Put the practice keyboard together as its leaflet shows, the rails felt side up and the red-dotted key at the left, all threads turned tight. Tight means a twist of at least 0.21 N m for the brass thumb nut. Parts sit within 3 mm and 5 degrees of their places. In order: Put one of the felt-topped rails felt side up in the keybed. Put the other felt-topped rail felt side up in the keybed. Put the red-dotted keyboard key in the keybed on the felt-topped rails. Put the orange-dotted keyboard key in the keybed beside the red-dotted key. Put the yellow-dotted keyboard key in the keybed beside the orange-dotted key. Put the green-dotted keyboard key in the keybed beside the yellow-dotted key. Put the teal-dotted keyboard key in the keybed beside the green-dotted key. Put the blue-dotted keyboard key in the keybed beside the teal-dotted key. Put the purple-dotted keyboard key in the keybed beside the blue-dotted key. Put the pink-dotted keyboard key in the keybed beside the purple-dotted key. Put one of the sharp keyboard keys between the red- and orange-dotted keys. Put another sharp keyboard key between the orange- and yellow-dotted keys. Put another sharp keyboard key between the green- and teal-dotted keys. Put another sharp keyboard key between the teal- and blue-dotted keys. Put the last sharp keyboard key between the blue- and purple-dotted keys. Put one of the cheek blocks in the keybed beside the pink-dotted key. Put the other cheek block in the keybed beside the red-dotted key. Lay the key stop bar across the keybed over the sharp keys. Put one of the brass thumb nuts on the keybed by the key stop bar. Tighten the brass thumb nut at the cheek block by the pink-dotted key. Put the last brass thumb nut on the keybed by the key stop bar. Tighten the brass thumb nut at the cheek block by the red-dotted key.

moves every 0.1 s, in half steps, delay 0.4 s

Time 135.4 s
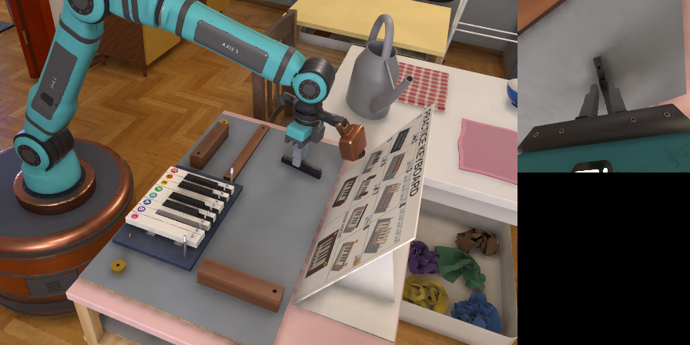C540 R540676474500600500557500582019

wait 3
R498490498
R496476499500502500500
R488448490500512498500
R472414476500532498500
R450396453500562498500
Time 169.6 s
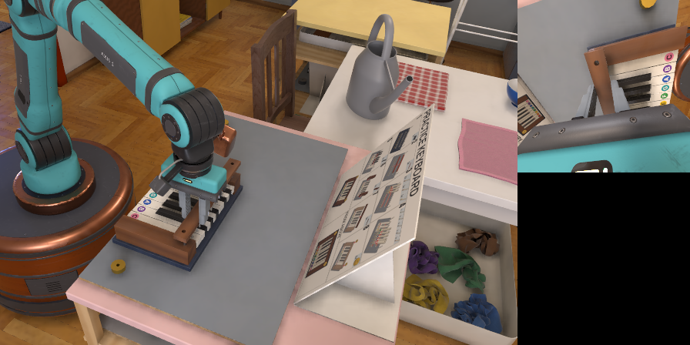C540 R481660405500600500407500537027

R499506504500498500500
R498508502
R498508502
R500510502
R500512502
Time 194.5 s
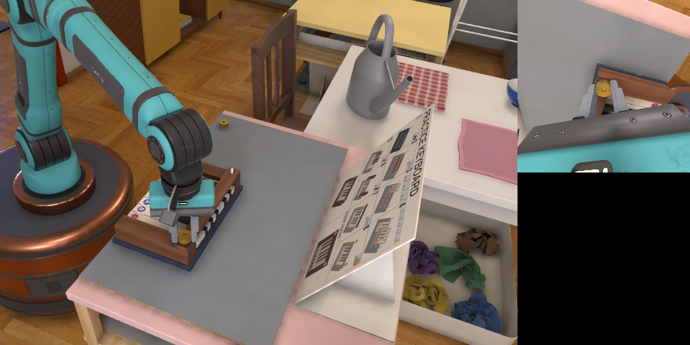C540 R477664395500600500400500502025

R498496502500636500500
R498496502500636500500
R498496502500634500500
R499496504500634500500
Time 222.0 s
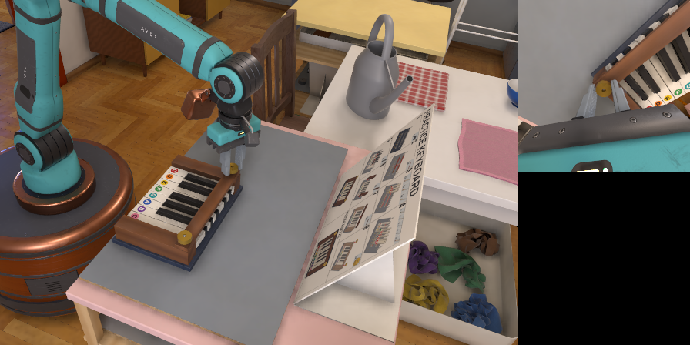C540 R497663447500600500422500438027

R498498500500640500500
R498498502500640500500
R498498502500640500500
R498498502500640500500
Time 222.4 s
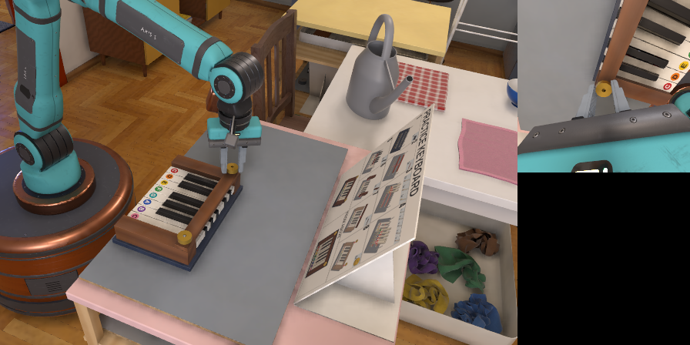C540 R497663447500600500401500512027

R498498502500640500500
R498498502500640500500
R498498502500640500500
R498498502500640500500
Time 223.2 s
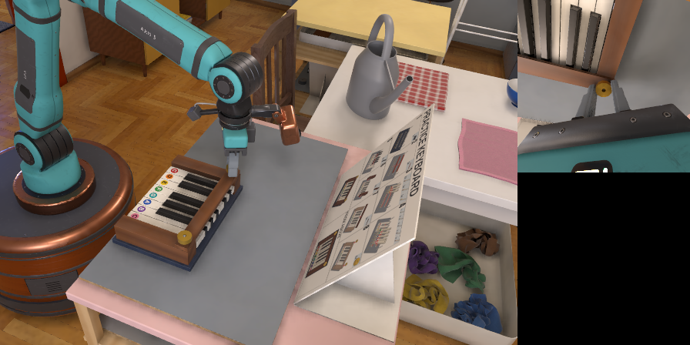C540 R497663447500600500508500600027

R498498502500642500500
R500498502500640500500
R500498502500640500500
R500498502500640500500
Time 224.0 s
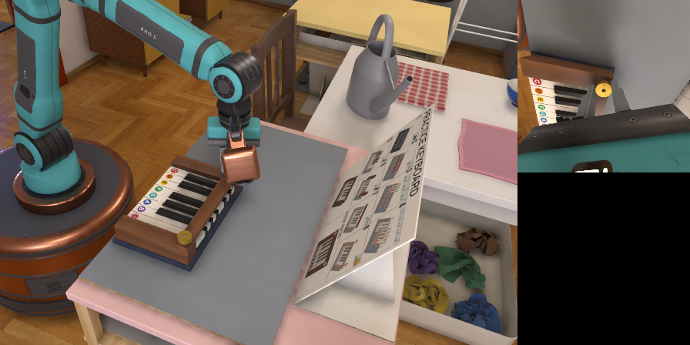C540 R497663447500600500599500486027

R498498500500640500500
R498498502500640500500
R498498502500634500500
R498498502500596500500
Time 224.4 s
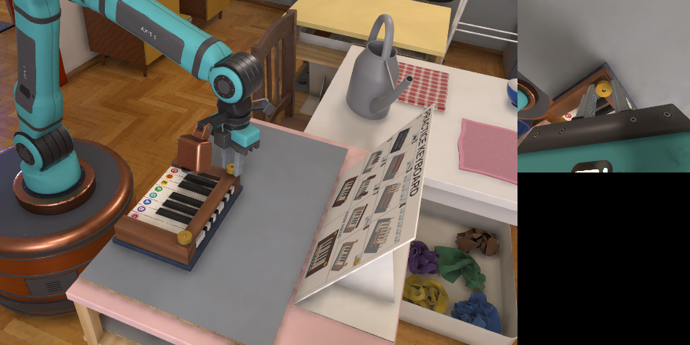C540 R497663447500600500558500419027

R498498502500552500500
hold
hold
hold
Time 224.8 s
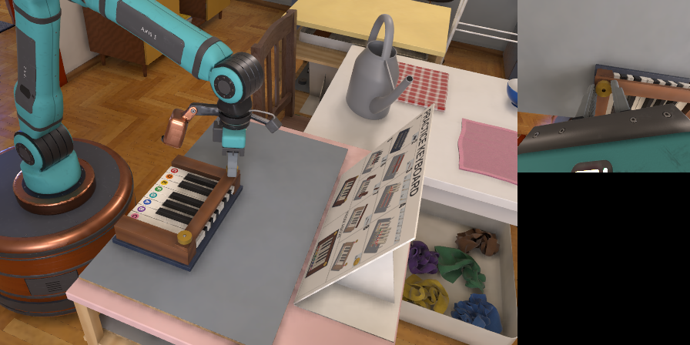C540 R497663447500600500476500403027

R498498502500500500510
R498498502500500500509
hold
hold
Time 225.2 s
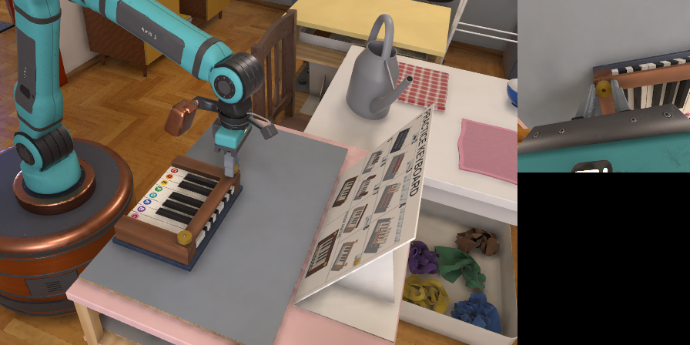C540 R497663447500600500469500405027

R498498500500492500500
R498498500500456500500
R498498500500414500500
R498498500500380500500
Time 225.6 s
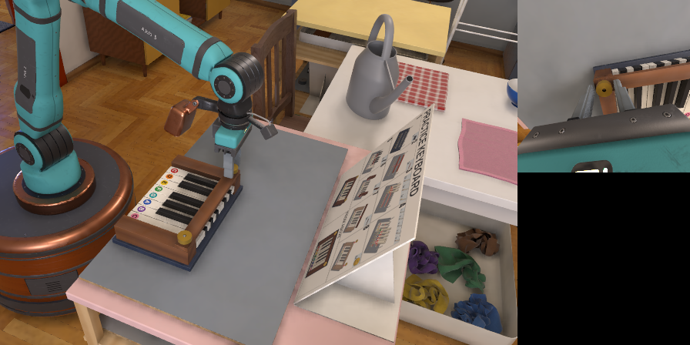C540 R497663447500600500469500405036

R500496500500368500500
R500496500500366500500
R498496502500366500500
R498498502500364500500
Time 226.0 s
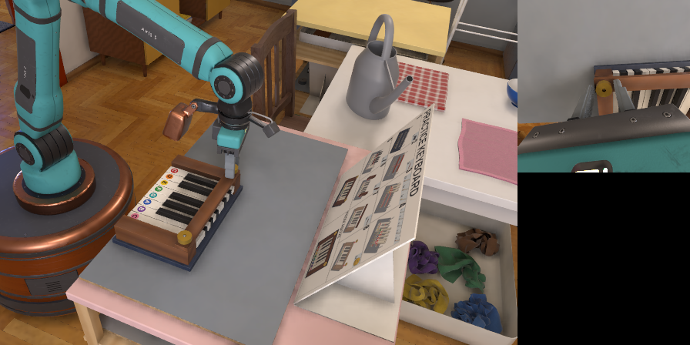C540 R497664447500600500497500400036

R498498502500364498500
R498498500500364498500
R498498500500366498500
R498496500500366500500
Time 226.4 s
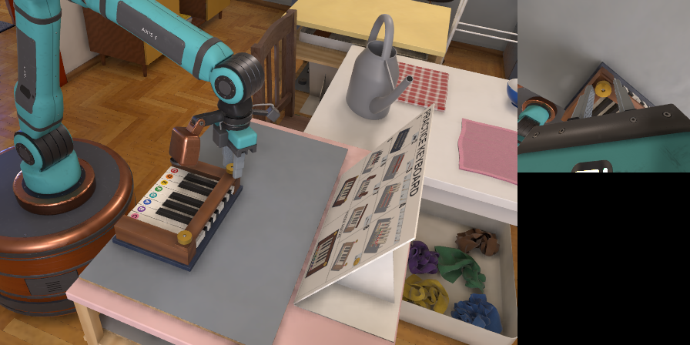C540 R497663447499600500575501434036

R498498502500366500500
R498498502500364500500
R498498502500364498500
R498496500500364498500
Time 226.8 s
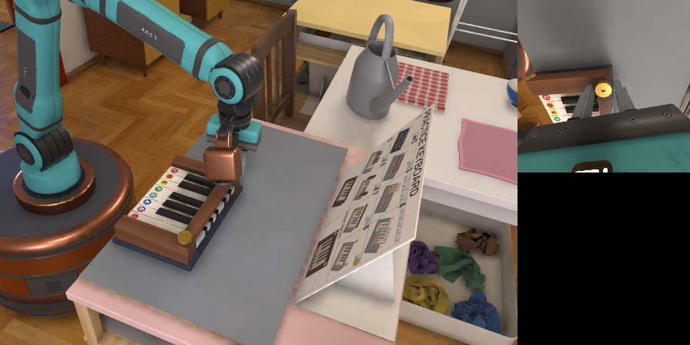C540 R497664447500600500600500496036

R498496500500366498500
R498498500500366500500
R498498500500366500500
R498498500502364500500
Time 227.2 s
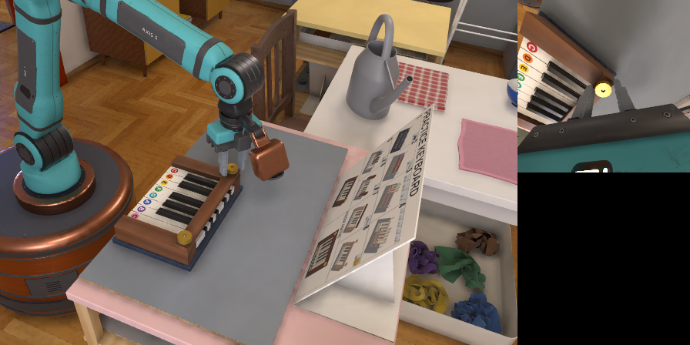C540 R497664447500600500573500568036

R498498500502364500500
R498498500502364500500
R498498502500366500500
R498496502500366500500
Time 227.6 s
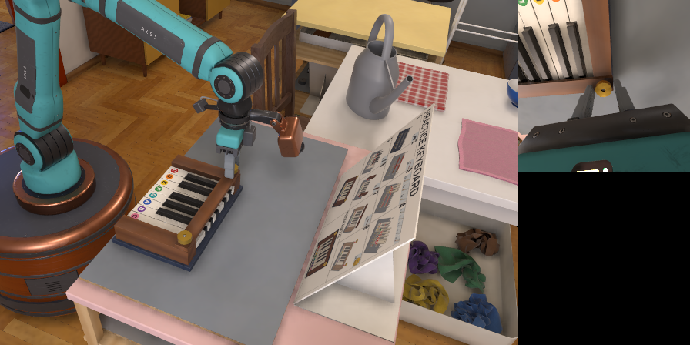C540 R497664447500600499494501600036

R498496502500366500500
R500496500500364500500
R500498500500364500500
R500498500500364500500
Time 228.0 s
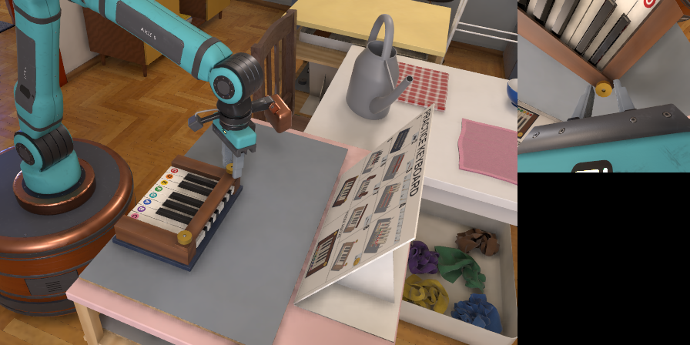C540 R497664447500600500425500566036

R498498500500372502500
R498498500500408502500
hold
hold
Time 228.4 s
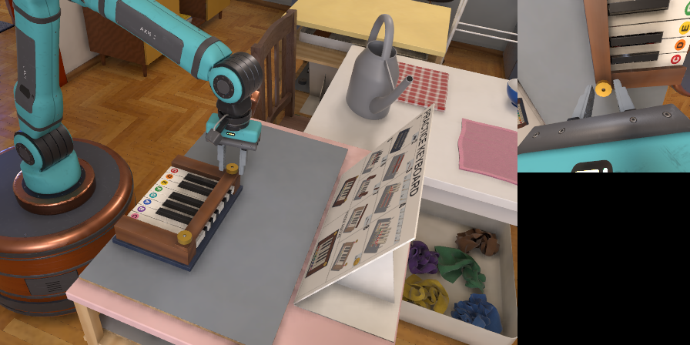C540 R497663447501600500400501503036

hold
hold
R498498502500500500464
hold
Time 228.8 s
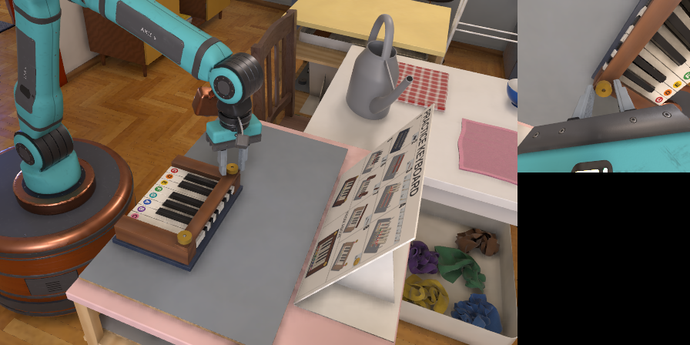C540 R497664447500600500411500455036

hold
hold
hold
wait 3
R498496500500508500500
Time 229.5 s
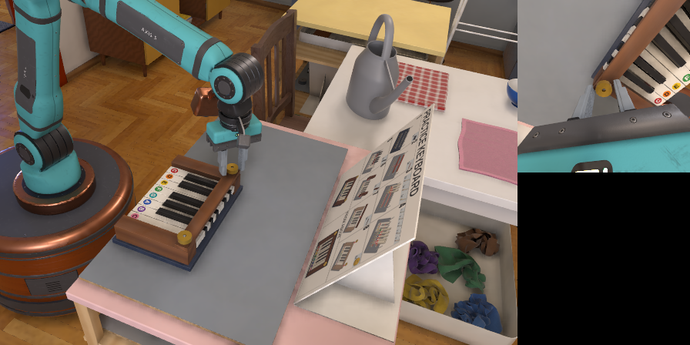C540 R497664447500600500411500455034

R498496500500544500500
R498496500500586500500
R498496500500620500500
R498496500500632500500
R498496500498634500500
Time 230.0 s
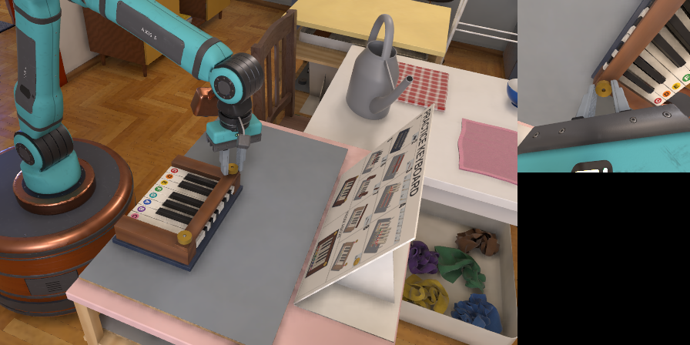C540 R497664447500600500410500457027

R498496500498634500500
R498496500498636500500
R498496500500636500500
R498496500500636498500
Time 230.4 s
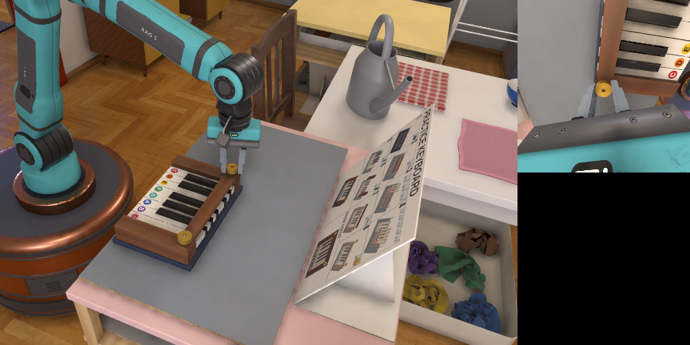C540 R497664447500600500402500521027

R498496500500634500500
R498496502500634500500
R498496502498636500500
R498496502498636500500
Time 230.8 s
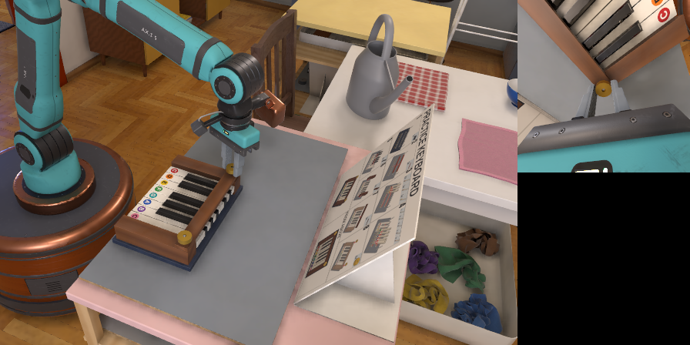C540 R497664447500600500445500584027

R498496502498636500500
R498496500500634500500
R498496500500634500500
R498496502500636500500
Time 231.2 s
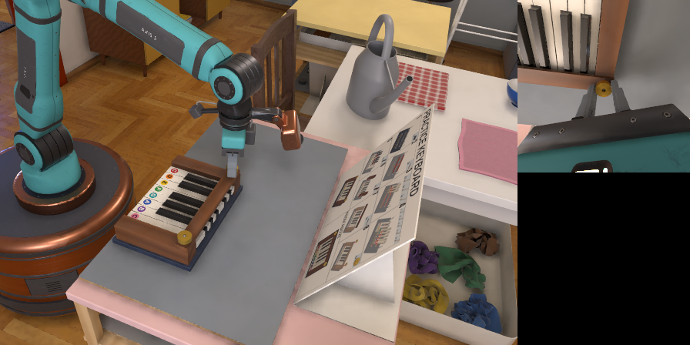C540 R497664447500600500521500598027

R498496502498636500500
R498496502500636500500
R498496502500634500500
R498496502500634502500
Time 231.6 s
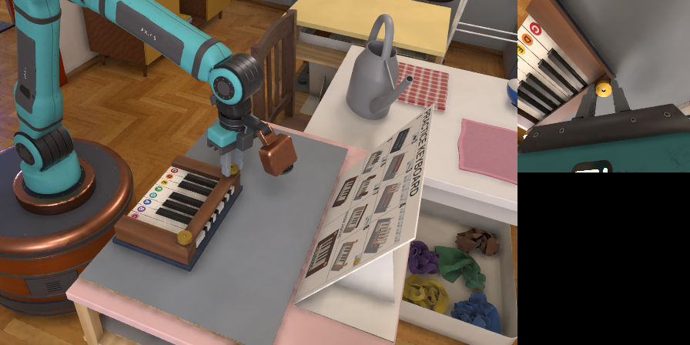C540 R497664447500600500589499546027

R498496502500636502500
R498496502500636500500
R498496502500636500500
R498496502500634500500
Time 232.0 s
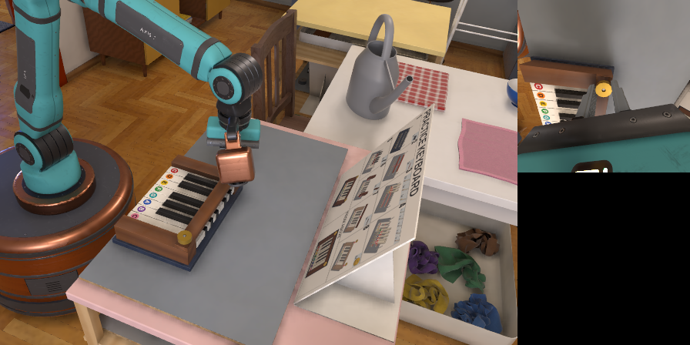C540 R497664447501600500598499480027

R498496502500636500500
R498496502502636500500
R498496502502628500500
R500496502502592500500
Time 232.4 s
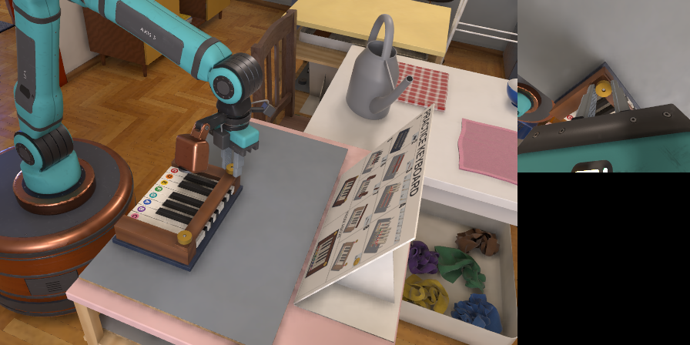C540 R497664447500600499546499411027

hold
hold
hold
R498496502500500500500
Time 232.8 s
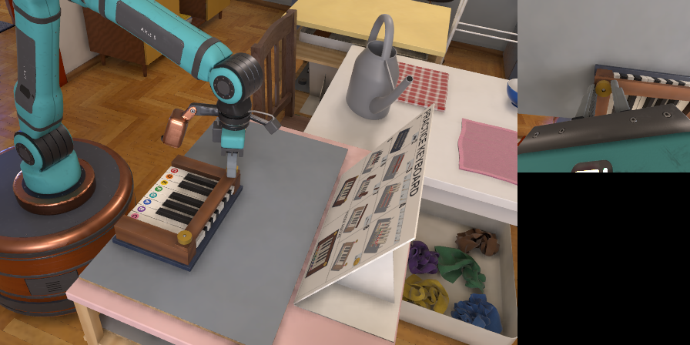C540 R497664447500600499475500403027

hold
hold
hold
R498496502500500500510
R498496502500500500509
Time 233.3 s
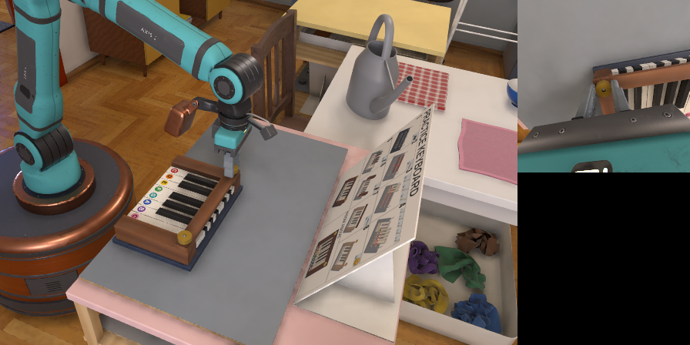C540 R497664447500600500468500405027

hold
R500498500
R500498500500476500500
R498498500500434500500
R498498500500394500500
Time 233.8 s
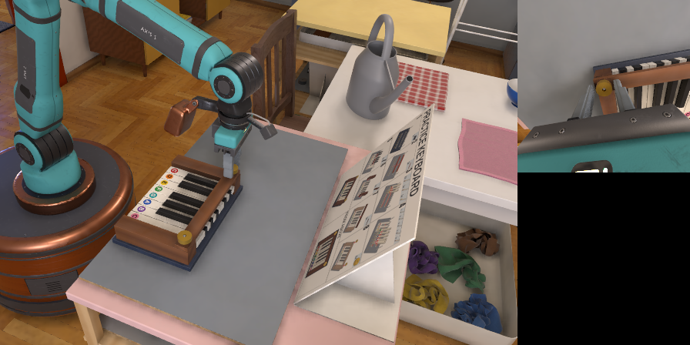C540 R497664447500600500468500405036

R498498500500372500500
R498498500500366500500
R498498502500366500500
R498498502500366500500
R498498502500364498500
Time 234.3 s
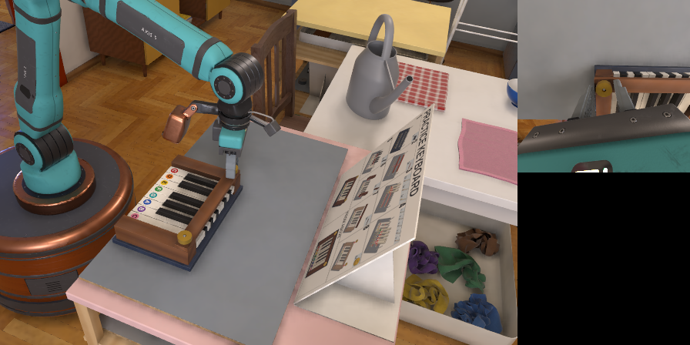C540 R497664447500600500506500400036

R498498500500364498500
R498498500500364498500
R498496500500366500500
R498496502500366500500
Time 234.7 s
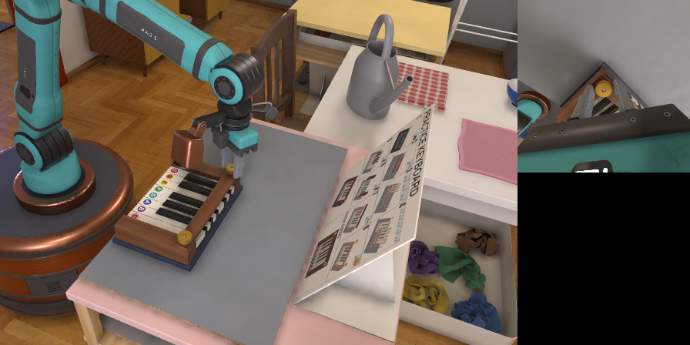C540 R497664447500600500574501433036

R498496502500366500500
R498498502500364498500
R498498500500364498500
R498498500500364498500
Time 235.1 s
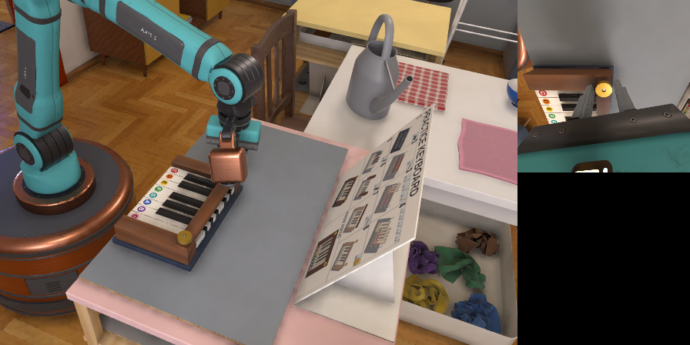C540 R497664447499600500599501515036

R498498500500366500500
R498498500500366500500
R500498500500366500500
R500496500502364500500
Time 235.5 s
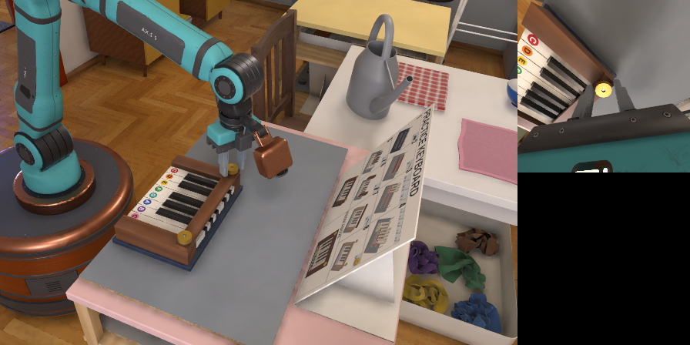C540 R497664447500600500559500581036

R498496500502364500500
R498498500502364500500
R498498502500366500500
R498498502500366500500
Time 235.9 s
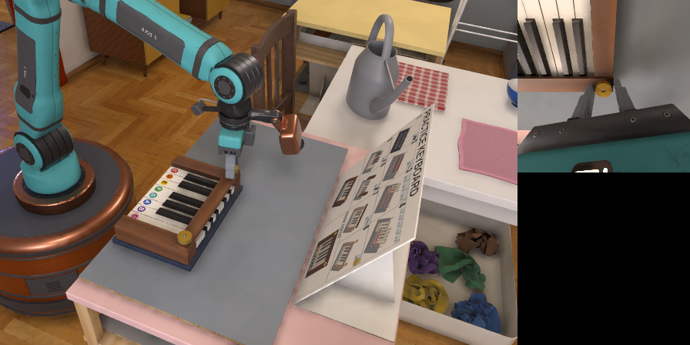C540 R497664447500600499494501600036

R500496502500366500500
R498498500500364500500
R500498500500364500500
R498498500500364500500
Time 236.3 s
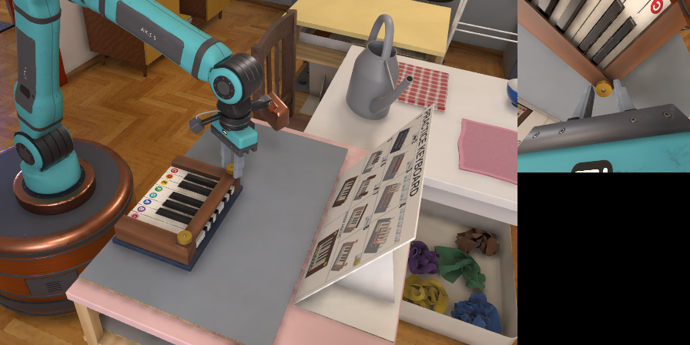C540 R497664447500600500425500566036

R498496500500388502500
R498498500500430502500
hold
hold
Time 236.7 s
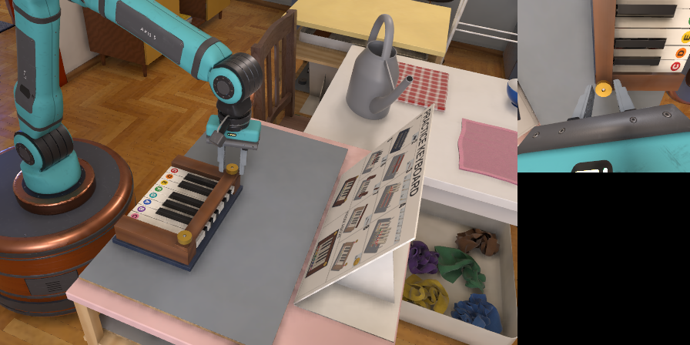C540 R497664447501600500401501484036

hold
R498496502
hold
hold
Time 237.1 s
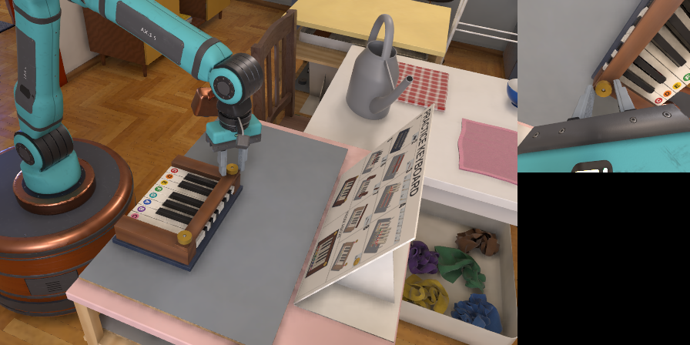C540 R497664447500600500411500455036

R498498500500500500464
hold
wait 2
R498498500500524500500
R498498500500566500500
